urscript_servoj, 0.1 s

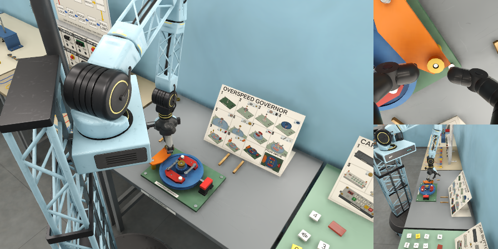R joints -53 65 2 130 7 -16 -45, 283 325 87, 0 0 -100, -3 100 0, 35, tips 0 -33 160, 30 123 158, 0 25 159, -30 124 158. Torso joints 812. Base. Camera 132 -741 1151, 17 73 -66, 97 -22 0
servoj([-0.9252, 1.1431, 0.0394, 2.2643, 0.1285, -0.2717, -0.7841])
rq_move(197)
set_thumb([0.000, -0.033, 0.160])
set_index([0.030, 0.123, 0.158])
set_middle([0.000, 0.025, 0.159])
set_ring([-0.030, 0.124, 0.158])
set_torso([0.812])
set_base([0.000, 0.000, 0.0000])

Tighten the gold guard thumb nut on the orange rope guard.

servoj([-0.9964, 1.1423, -0.0231, 2.2602, -0.0648, -0.2594, -0.9711])
rq_move(200)
set_thumb([0.000, -0.029, 0.159])
set_index([0.030, 0.125, 0.157])
set_middle([0.000, 0.027, 0.160])
set_ring([-0.030, 0.125, 0.157])
set_base([0.000, 0.000, 0.0003])
